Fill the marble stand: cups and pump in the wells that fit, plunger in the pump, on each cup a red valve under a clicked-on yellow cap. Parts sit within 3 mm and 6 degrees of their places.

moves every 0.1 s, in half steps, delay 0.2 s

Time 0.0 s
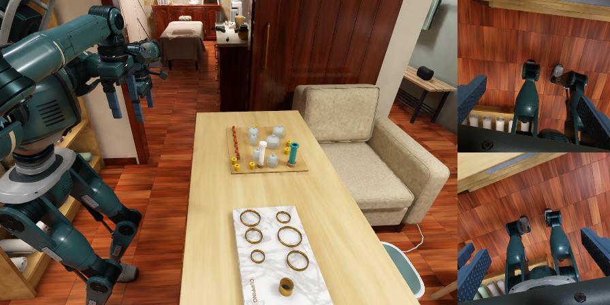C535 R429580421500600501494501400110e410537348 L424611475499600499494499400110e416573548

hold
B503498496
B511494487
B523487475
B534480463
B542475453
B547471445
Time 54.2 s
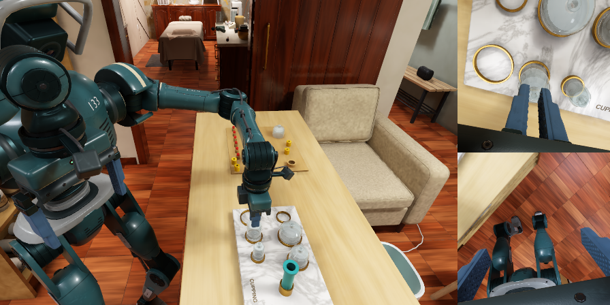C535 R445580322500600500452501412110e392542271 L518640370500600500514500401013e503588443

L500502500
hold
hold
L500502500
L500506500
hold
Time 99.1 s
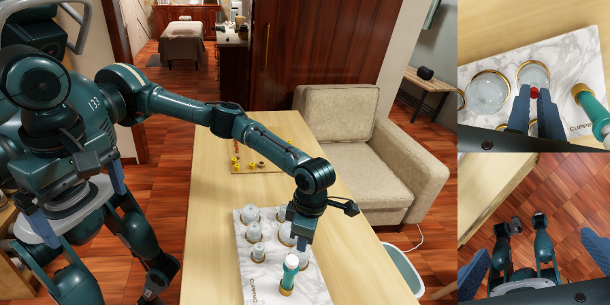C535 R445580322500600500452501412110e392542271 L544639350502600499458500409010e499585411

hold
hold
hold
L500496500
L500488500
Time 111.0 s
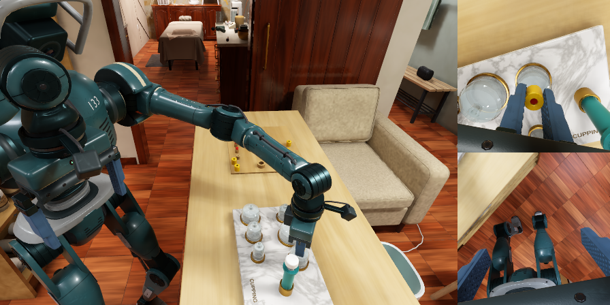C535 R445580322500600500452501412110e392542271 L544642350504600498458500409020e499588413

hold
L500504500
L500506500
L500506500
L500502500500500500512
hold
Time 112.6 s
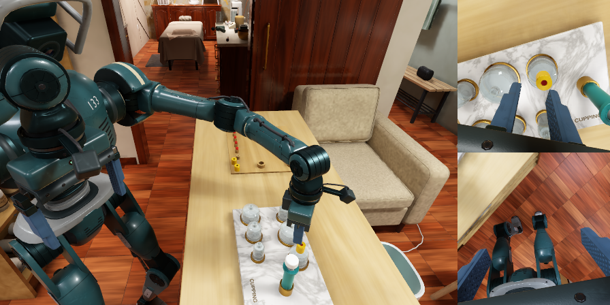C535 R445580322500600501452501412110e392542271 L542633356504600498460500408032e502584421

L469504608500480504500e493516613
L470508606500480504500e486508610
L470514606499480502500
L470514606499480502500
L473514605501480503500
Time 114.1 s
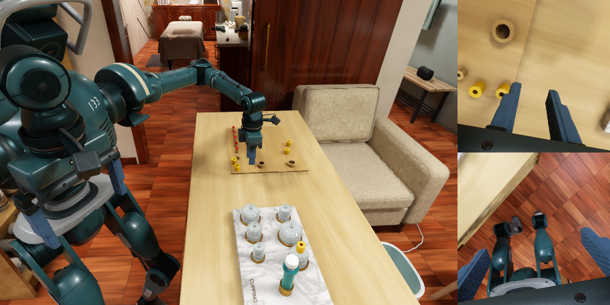C535 R445580322500600501452501412110e392542271 L520639442501600499514499401032e472579501

L474518597499486502500
L477518590500490500500e440470522
L480520576e454480515
L485520556e469484508
L490520537e481492506
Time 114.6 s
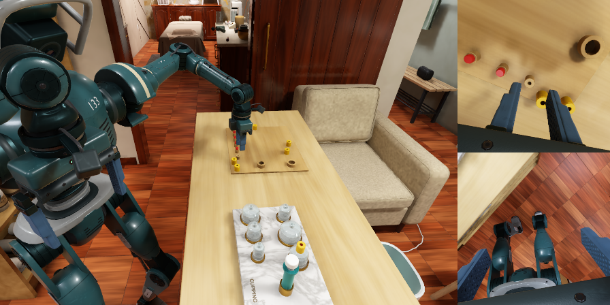C535 R445580322500600500452501412110e392542271 L512643471501600500529500404032e451567511

L495516519
L499508508
hold
hold
hold
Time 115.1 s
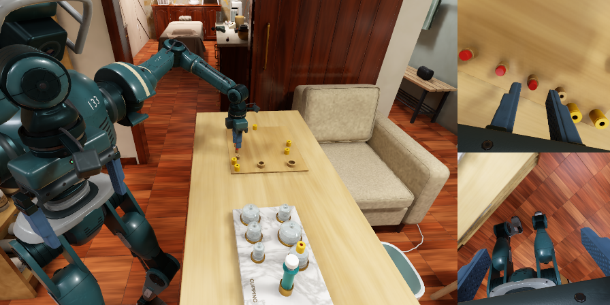C535 R445580322500600500452501412110e392542271 L510647478501600500529500404032e448566512

hold
hold
L501502498
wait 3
L499506502
L499514502
L499518502
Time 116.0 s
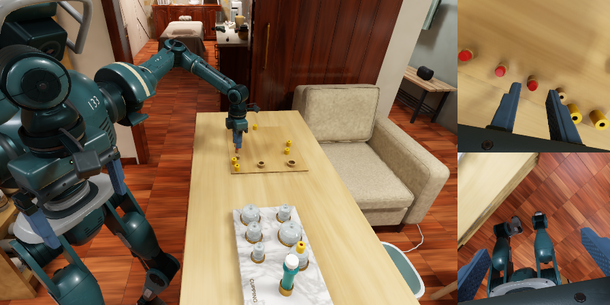C535 R445580322500600500452501412110e392542271 L510648478500600500529500404032e448566512

L499516502
L502510501
L502506501
L500504500
hold
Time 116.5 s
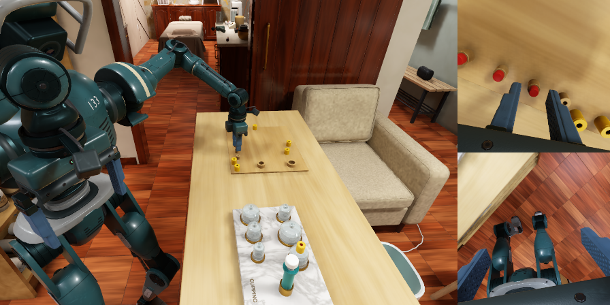C535 R445580322500600500452501412110e392542271 L510651479500600500529500404032e450567512

hold
L500500500499500502476
hold
L500500500500500500500
hold
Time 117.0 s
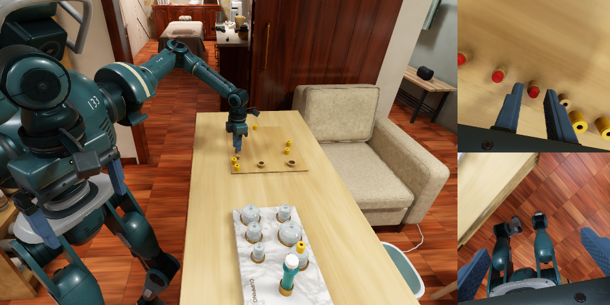C535 R445580322500600500452501412110e392542271 L510652479500600500529500404022e450567511

hold
hold
L500496500500500500496
L500476500500500500504
L501454496
L503450475
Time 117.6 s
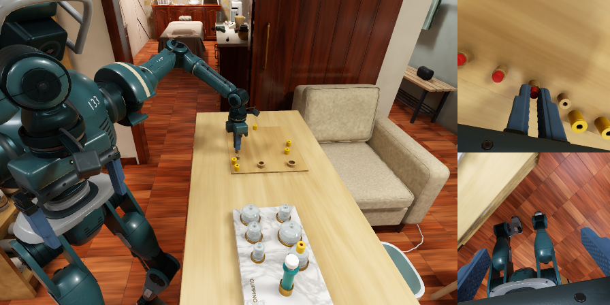C535 R445580322500600500452501412110e392542271 L510651479500600500529500404011e450567511

L505460448500502500500
L507472421500504500500
L507478404500508500500
L507482398500508500500
L507484398500508500500
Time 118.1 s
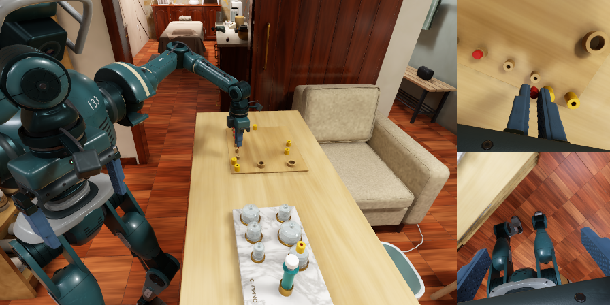C535 R445580322500600500452501412110e392542271 L511640463500600500526500403011e455569510

L507486398500508500500
L508486396500508500500
L508488396498508499500
L508488396498508499500
L507486398501508498500
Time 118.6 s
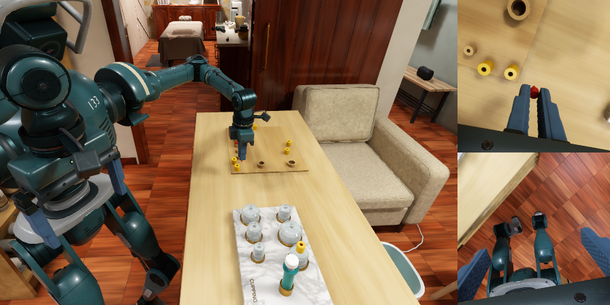C535 R445580322500600500452501412110e392542271 L513636437500600500519500402011e471578502

L508486396501508498500e568528423
L508486396500508500500e564520415
L509486398500508500500e558516411
L507486398500508500500e550514408
L507488398499508497500e543508405
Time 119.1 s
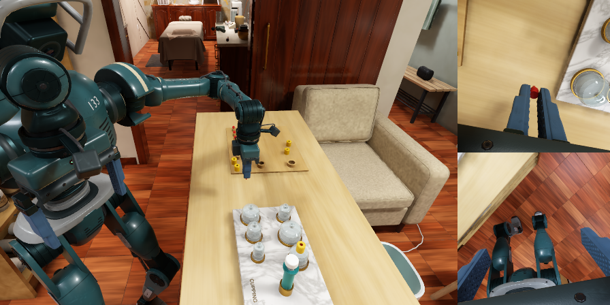C535 R445580322500600500452501412110e392542271 L515632408500600500512500401011e490587481

L508490396499508497500
L508490396498508499500
L508494396500508500500
L507498398501508498500
L507502404
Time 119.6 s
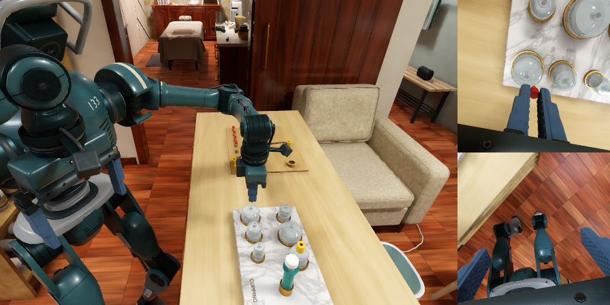C535 R445580322500600500452501412110e392542271 L517629380500600500504500400011e501589455

L506506412498504499500
L506512429
L505516446
L503518465
L501516481
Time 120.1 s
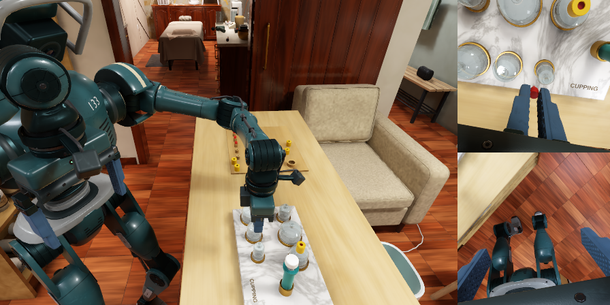C535 R445580322500600500452501412110e392542271 L518631357499600500500500400011e503589430

L500508494
L501502498
hold
hold
hold
L503504503
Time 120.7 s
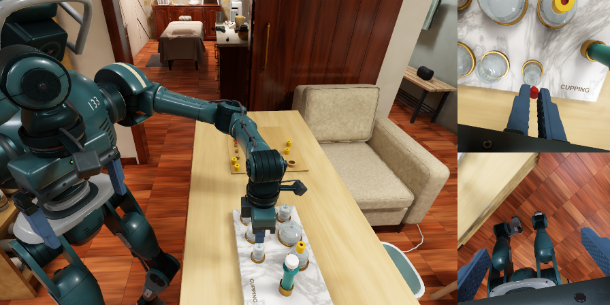C535 R445580322500600500452501412110e392542271 L518634353500600500500500400011e502590425

L504510506
L505512504e501498503
L502512501
L500512500
L499514502
L500508500
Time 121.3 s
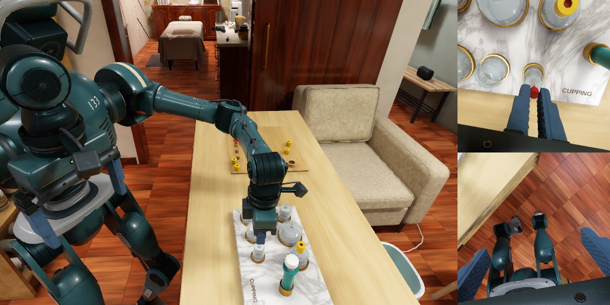C535 R445580322500600500452501412110e392542271 L519636353500600500500500400011e502590425

L500504500
hold
hold
hold
L500504500
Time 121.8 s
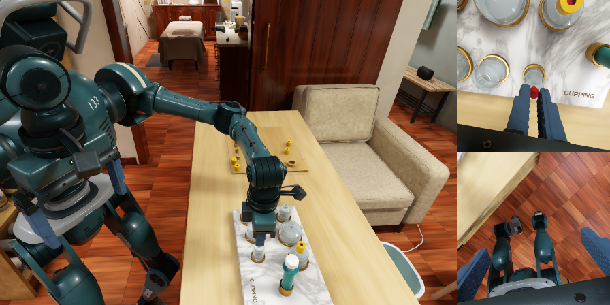C535 R445580322500600500452501412110e392542271 L519638353500600500500500400011e502591426

L500510500
L500510500
L500506500500500500513
hold
hold
hold
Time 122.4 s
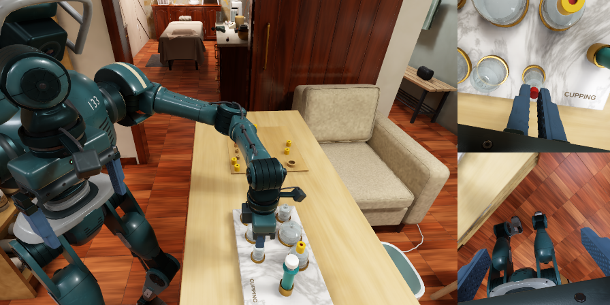C535 R445580322500600500452501412110e392542271 L519640353500600500500500400011e502592426

L500498500
L500490500
L500480504500498500514
L497472525500494500500
L495470547500490500500
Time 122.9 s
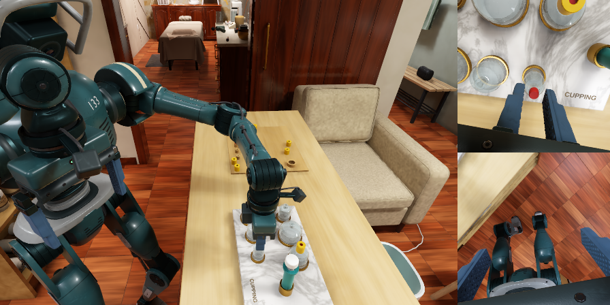C535 R445580322500600500452501412110e392542271 L519639353500600500500500400024e502592426

L493478568500480500500
L492488578500472500500
L492496583500468500500
L491502584499466502500e493502581
L491506584499468502500e488498583
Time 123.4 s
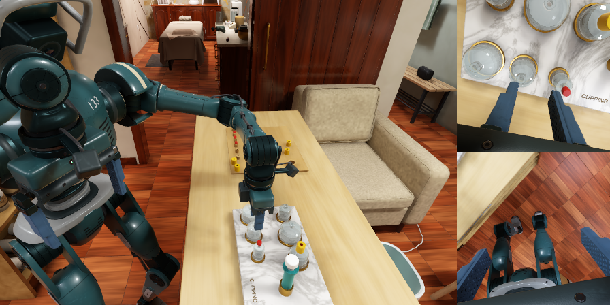C535 R445580322500600501452501412110e392542271 L518633367500600500515500401038e503591439

L490510582500468500500
L490512582500468500500
L492514583499468502500
L492514583499468502500
L491514584501468503500
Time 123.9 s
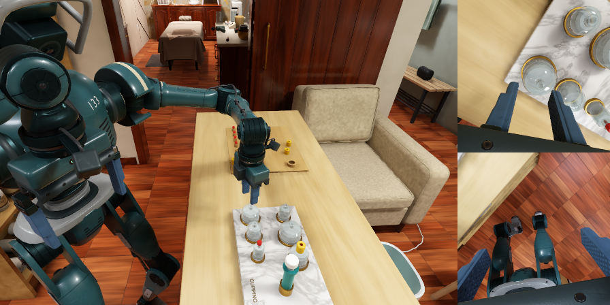C535 R445580322500600501452501412110e392542271 L515635393501600500547499412038e497591467

L492512583502468501500
L492514583500468500500
L490514582500468500500
L490514582499468502500
L492516583499468502500
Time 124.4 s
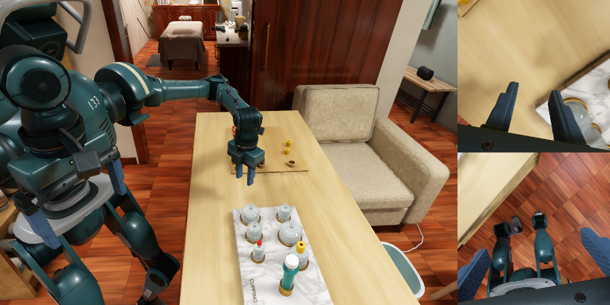C535 R445580322500600501452501412110e392542271 L513638413500600500570500428038e488589484

L491516584500468500500
L490518582500472500500
L492518578500476500500
L493518568
L494520555502496501500
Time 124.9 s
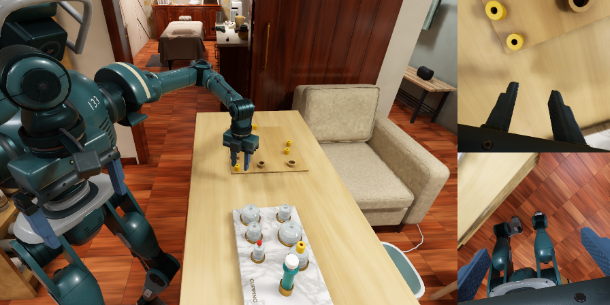C535 R445580322500600501452501412110e392542271 L511643436501600500588499452038e473580500

L495520535
L499516519
L501508509
hold
hold
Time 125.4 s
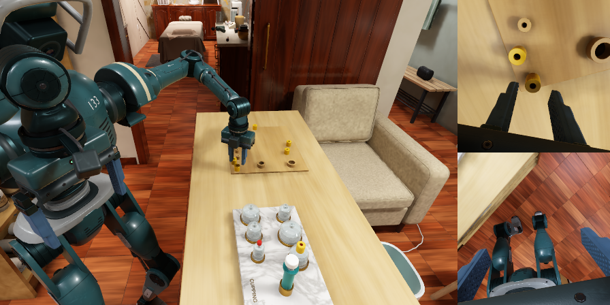C535 R445580322500600500452501412110e392542271 L510648449500600500590500457038e464574506

hold
L499510497
L498520495
L499526497
L500528500
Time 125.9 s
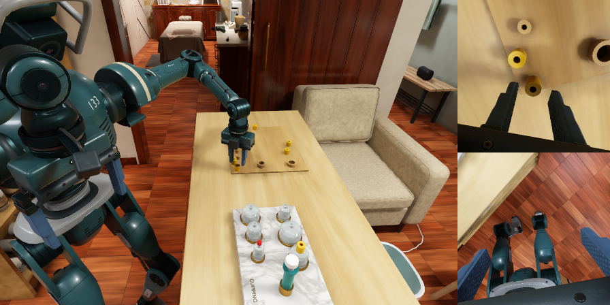C535 R445580322500600500452501412110e392542271 L509649449500600501590500457038e465574506

L500524500
L498518499
L498510499
L500504500
hold
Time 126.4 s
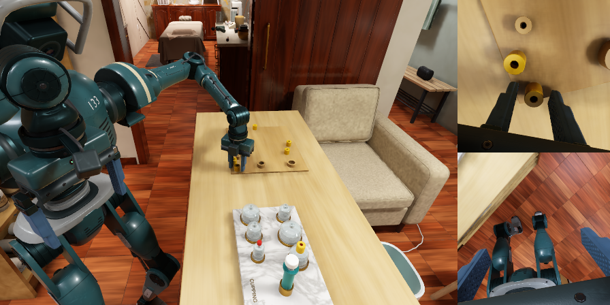C535 R445580322500600500452501412110e392542271 L509656449500600501590500457038e466576505

L500500500497500501472
hold
L500500500500500500500
hold
hold
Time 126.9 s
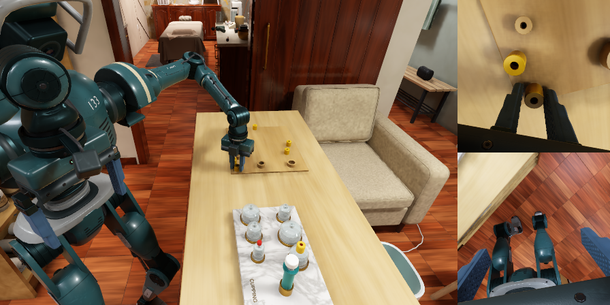C535 R445580322500600500452501412110e392542271 L509656449500600500590500457022e466576505

hold
L500498500
L500486500
L501474496
L503466475501506498500
L506466451503512497500
L509470433505520493500
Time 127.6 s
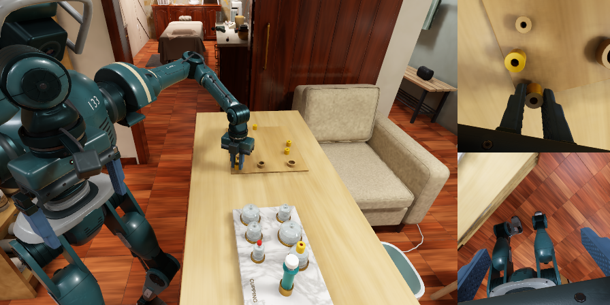C535 R445580322500600500452501412110e392542271 L509653448500600500590500457020e466575505

L508474422505528491500
L507476419505532491500
L510478418505532491500e557534447
L510478418505532491500e557526440
L510478418506532489500
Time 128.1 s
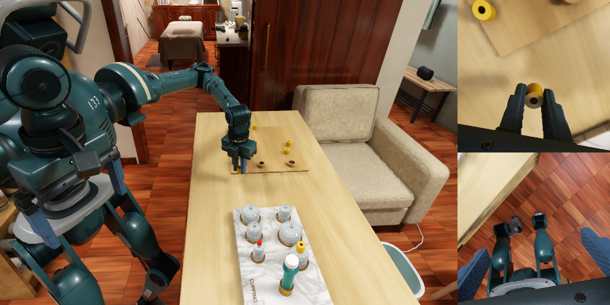C535 R445580322500600500452501412110e392542271 L511645430506600503579497439020e477584497

L509478420506532489500
L508478417505532491500
L508476417505532491500
L510478418506532489500
L510478418504532489500
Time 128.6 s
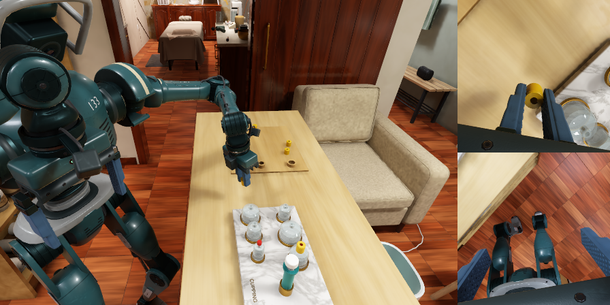C535 R445580322500600500452501412110e392542271 L513639408516599505557495418020e491591478

L508478417504532491500
L508478417505532491500e526490420
L508480417506530489500e522488421
L508484417506530489500e517490423
L508490417505532491500e511490425
